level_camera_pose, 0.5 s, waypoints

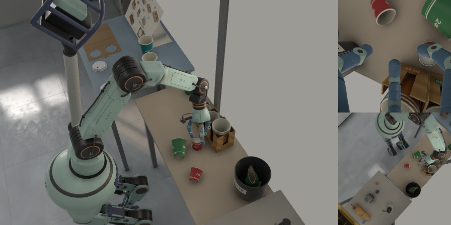R 72 1297 907, 6 90 -44, -1 44 90, 51, tips 0 -47 147, 41 24 147, 5 -3 135. Base. Camera 1437, -5 77 63, 100 6 0
R518824477506590456499544590051t500500500i500500500m500500500 B500500500

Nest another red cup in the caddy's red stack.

R512838457495587451444538573051m500501500
